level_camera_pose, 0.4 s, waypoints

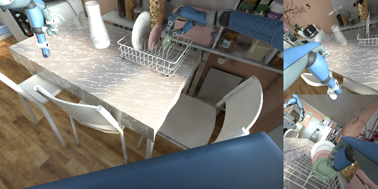R 183 433 889, -55 78 31, -68 -63 38, 0, tips 27 64 198, 36 87 199, 8 85 200, -22 81 194. L -406 325 588, 0 100 0, 22 0 -98, 154, tips 26 17 196, 37 -167 198, 7 -168 200, -22 -169 194. Camera 619, 0 76 65, 100 0 0
R546608472445578531432437538000t500500500i500500500m500500500r500500500 L398581397500600500522500402154t500500500i500500500m500500500r500500500

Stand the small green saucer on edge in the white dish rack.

R544617473450581529429442541000t501525490i500486495m501492496 L399581397500600500522500402154
